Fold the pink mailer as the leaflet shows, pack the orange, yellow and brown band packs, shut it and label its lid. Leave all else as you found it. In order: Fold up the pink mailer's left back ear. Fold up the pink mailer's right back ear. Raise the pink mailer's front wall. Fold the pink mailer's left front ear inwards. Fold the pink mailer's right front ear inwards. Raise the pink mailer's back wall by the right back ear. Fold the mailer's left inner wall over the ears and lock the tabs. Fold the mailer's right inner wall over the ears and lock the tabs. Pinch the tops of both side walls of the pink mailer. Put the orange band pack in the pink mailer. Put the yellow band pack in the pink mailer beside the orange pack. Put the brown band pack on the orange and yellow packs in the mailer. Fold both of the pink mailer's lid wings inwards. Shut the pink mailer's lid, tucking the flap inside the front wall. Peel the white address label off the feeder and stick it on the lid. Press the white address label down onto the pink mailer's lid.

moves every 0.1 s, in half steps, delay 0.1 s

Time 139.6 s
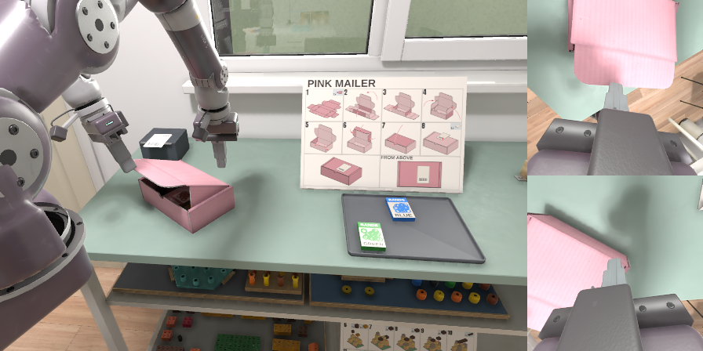C531 R469604437499599514600501497000e457496382 L421597415530595496570475433000e382481391

R450532559501464504500 L491538489
R449540555503466503500 L492536491497500503500
R456536541504470502500 L494534492
R464528529503474503500 L495532494
R473516514503484503500 L496532493
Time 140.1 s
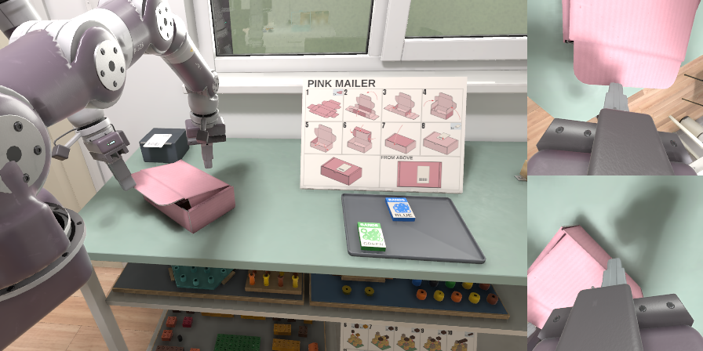C531 R456613452492599512596505529000e452516389 L419607413528596492570474434000e384488394

R476508499500494503500 L499534496498500501500
R481504492 L500534497
R485502491498500501500 L500532500
R488504489 L503528503
L504522505
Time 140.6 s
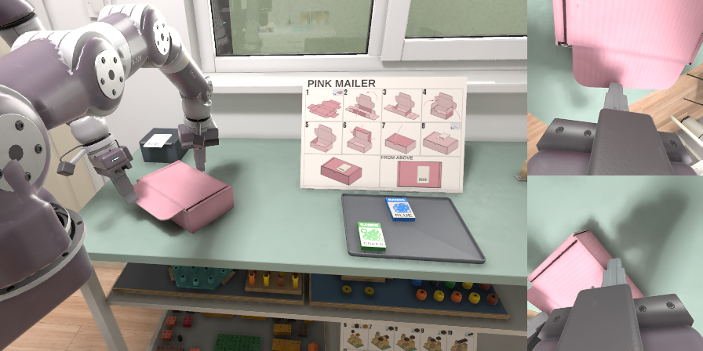C531 R451616453489599511593507536000e449520390 L418616412527596491570474434000e385496396

R494506489 L506520508
R495508491 L510518512
R495510491 L512518511
R495512491 L510518510
R495514491 L506518508
